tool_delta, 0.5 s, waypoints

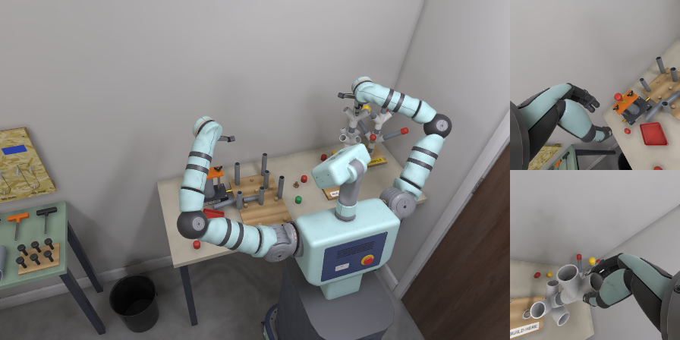R 452 941 1260, 3 100 5, 41 -6 91, 22, tips 9 22 105, 22 58 105, 5 56 105. L -139 946 1003, 0 100 0, 31 0 -95, 40, tips 13 -13 104, 18 -66 105, 4 -65 105. Base. Camera 1417, 2 72 69, 100 -3 0

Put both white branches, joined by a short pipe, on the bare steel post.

R500494640500498537485t503520494i498490497m500489496 L500500500500500500499t500500500i500500500m500500500 B500500500
